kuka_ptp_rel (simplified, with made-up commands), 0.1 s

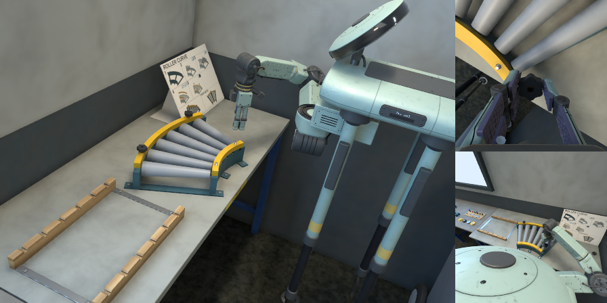R joints 78 102 -59 133 -60 103 -155, 517 -45 939, 0 -1 -100, 59 -81 1, 33. Torso joints 578. Base. Camera 73 1287 1668, 28 -80 -53, -90 -41 14

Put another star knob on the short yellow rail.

PTP_REL {A1 -2.27, A2 -0.27, A3 0.25, A4 1.28, A5 0.26, A6 -0.27, A7 -2.54}
GRIP(23.6)
